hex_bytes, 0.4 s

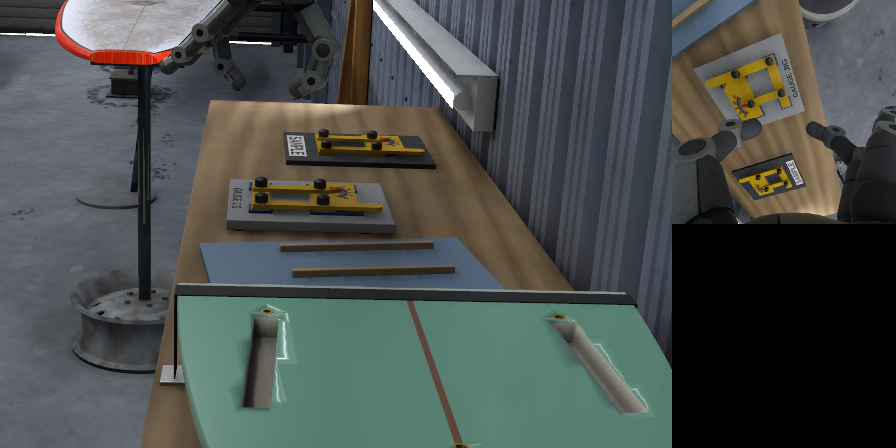R -72 260 1379, -5 100 1, -95 -5 32, 58, tips 0 -41 166, 30 122 159, 0 40 169, -30 125 157. Camera 414, 1 30 95, 100 -5 0

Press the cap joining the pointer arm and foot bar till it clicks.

7ED8027E28008008009BC8008008008008097EE800800800800800800
